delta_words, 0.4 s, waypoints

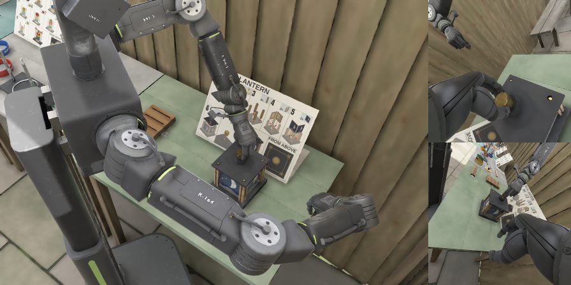R 285 966 548, 0 100 0, -44 0 90, 18, tips 12 17 105, 13 61 105, 5 36 62, -8 33 55, -18 33 50. L 99 1028 829, 1 100 -1, -47 1 88, 24, tips 12 -21 104, 20 -58 105, 5 -57 105, -8 -34 50, -18 -33 45. Base. Camera 2020, 1 76 65, 100 -1 0

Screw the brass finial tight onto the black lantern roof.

R right 0 tipaway 0 close 1t500500500i500500500m500500500l500500500 L left 1 up 1 away 2 tipaway 1 cw 59 close 15t502488497i499507498m500504498r500499497l500500499 B500500500
